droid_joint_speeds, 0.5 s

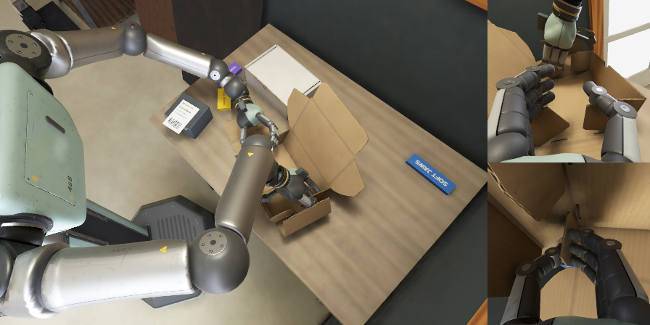R joints 91 15 -117 85 -67 -33 65, 661 -137 73, 54 -25 -81, -2 95 -31, 0, tips 0 -10 144, 23 7 146, 0 7 146, -23 7 146. L joints 42 42 -68 77 -21 46 112, 573 52 103, 14 -99 -7, -95 -12 -29, 42, tips 0 31 145, 23 -28 147, 0 -29 147, -23 -28 146. Torso joints 779. Base. Camera 496 -374 967, 0 41 -91, 96 -25 -11

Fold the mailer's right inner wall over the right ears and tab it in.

[-0.03, 0.00, 0.04, 0.00, -0.16, 0.08, 0.14, 1.00, 0.000, 0.000, 0.000, 0.000, 0.000, 0.000, 0.000, 0.000, 0.000, 0.000, 0.000, 0.000, 0.07, -0.05, -0.04, -0.10, -0.08, 0.07, 0.04, 0.59, 0.000, 0.000, 0.000, 0.000, 0.000, 0.000, 0.000, 0.000, 0.000, 0.000, -0.002, 0.002, 0.000, 0.000, 0.000, 0.000]
